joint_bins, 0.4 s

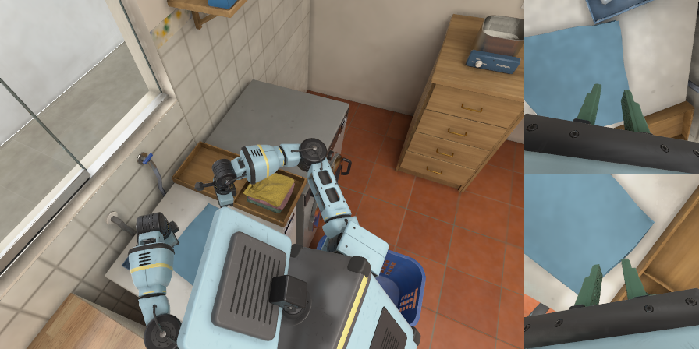R joints 142 49 -97 99 -78 83 1, 558 -236 971, 17 16 -97, 75 -66 2, 30. L joints 137 -1 -92 49 102 -84 -69, 642 -42 983, 14 -18 -97, 85 -48 21, 31. Torso joints 324. Base. Camera 44 164 2023, 35 -46 -82, -87 -48 -10

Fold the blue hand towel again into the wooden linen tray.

130 148 128 165 119 116 201 76 129 120 127 135 117 134 106 78 128 128 128 128
